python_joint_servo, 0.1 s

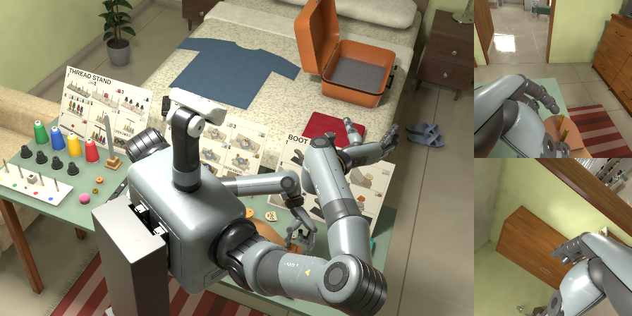R joints 7 125 31 139 -135 58 10, 506 -152 711, 80 60 4, 60 -80 -2, 96, tips 17 -13 122, 29 106 123, 6 107 125, -18 107 121. L joints 21 12 -34 94 63 -79 1, 429 -73 180, -61 -26 -75, -53 84 13, 27, tips 17 -17 123, 26 -76 125, 6 -44 75, -13 -40 66. Torso joints 829. Base. Camera -402 -667 1498, 49 54 -69, 78 -63 6
right.servo_j([0.117, 2.183, 0.547, 2.430, -2.350, 1.006, 0.170])
right.gripper.move(0.096)
right.move_thumb(0.017, -0.013, 0.122)
right.move_index(0.029, 0.106, 0.123)
right.move_middle(0.006, 0.107, 0.125)
right.move_ring(-0.018, 0.107, 0.121)
left.servo_j([0.362, 0.210, -0.589, 1.637, 1.107, -1.387, 0.014])
left.gripper.move(0.027)
left.move_thumb(0.017, -0.017, 0.123)
left.move_index(0.026, -0.076, 0.125)
left.move_middle(0.006, -0.044, 0.075)
left.move_ring(-0.013, -0.040, 0.066)
torso.move(0.829)
base.move(0.000, 0.000, 0.000)

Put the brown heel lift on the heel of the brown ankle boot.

left.servo_j([0.363, 0.211, -0.587, 1.645, 1.107, -1.392, 0.021])
left.gripper.move(0.025)
left.move_thumb(0.017, -0.018, 0.123)
left.move_ring(-0.013, -0.041, 0.066)
